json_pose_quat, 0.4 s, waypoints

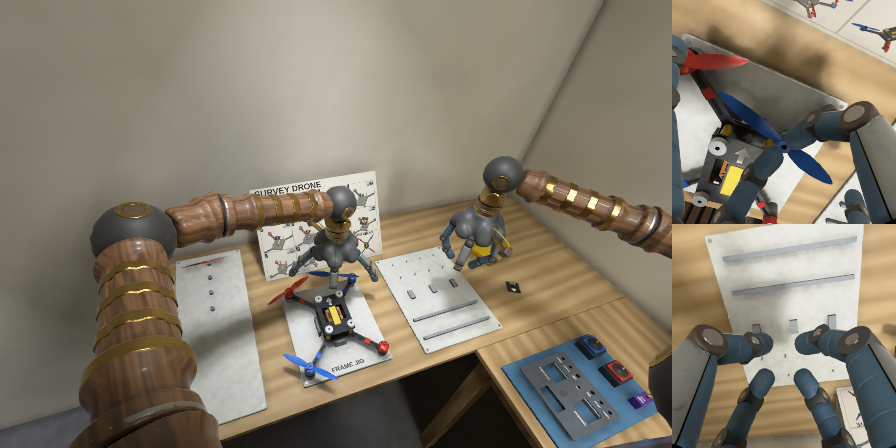R 552 -400 190, 0 0 -100, 80 61 0, 38, tips 0 -29 179, 29 0 179, 0 29 179, -29 1 179. L 665 -59 100, 3 -1 -100, 93 -36 4, 11, tips 0 15 162, 121 0 175, 0 -15 162, -121 0 174. Base. Camera 116 170 852, 68 -28 -68, -33 -94 6
{"right": {"position": [0.552, -0.400, 0.190], "rotation": [0.002, 0.444, 0.896, 0.000], "gripper": 0.038, "thumb": [0.000, -0.029, 0.179], "index": [0.029, 0.000, 0.179], "middle": [0.000, 0.029, 0.179], "ring": [-0.029, 0.001, 0.179]}, "left": {"position": [0.665, -0.059, 0.100], "rotation": [0.015, 0.826, 0.563, 0.009], "gripper": 0.011, "thumb": [0.000, 0.015, 0.162], "index": [0.121, 0.000, 0.175], "middle": [0.000, -0.015, 0.162], "ring": [-0.121, 0.000, 0.174]}, "base": [0.000, 0.000, 0.000]}

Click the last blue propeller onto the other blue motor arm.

{"right": {"position": [0.552, -0.400, 0.189], "rotation": [0.001, 0.444, 0.896, 0.000], "gripper": 0.039, "middle": [-0.001, 0.030, 0.179], "ring": [-0.029, 0.000, 0.179]}, "left": {"position": [0.678, -0.125, 0.083], "rotation": [0.021, 0.844, 0.536, 0.014], "gripper": 0.000, "thumb": [0.000, 0.013, 0.161], "middle": [0.000, -0.012, 0.160], "ring": [-0.121, 0.000, 0.175]}}
